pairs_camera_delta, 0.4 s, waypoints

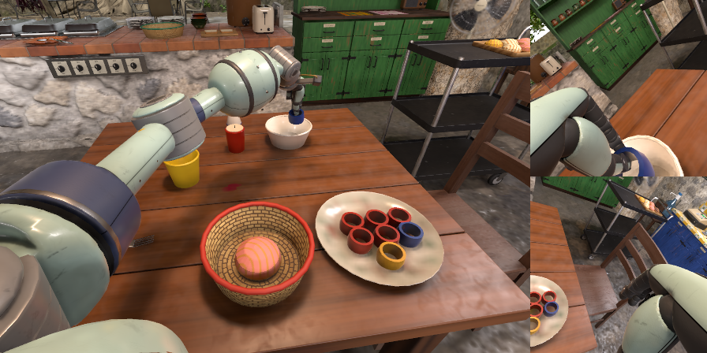R 273 -60 160, 1 80 60, 60 -49 63, 96, tips 15 -12 123, 21 106 124, 4 106 125, -13 107 122. L 98 -204 821, 7 66 74, -28 73 -62, 0, tips 15 -39 124, 16 -55 126, 7 -45 63, -10 -43 56. Camera 1209, -1 -80 -61

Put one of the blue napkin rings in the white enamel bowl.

R: position x=+0 y=+0 z=+0 | L: position x=+7 y=+28 z=+35 rotation rx=+0.5 ry=+0.5 rz=-0.2 thumb thumb_x=+1 thumb_y=-10 thumb_z=-3 index index_x=+2 index_y=+11 index_z=-4 middle middle_x=+0 middle_y=+0 middle_z=+0 ring ring_x=+0 ring_y=+0 ring_z=+0
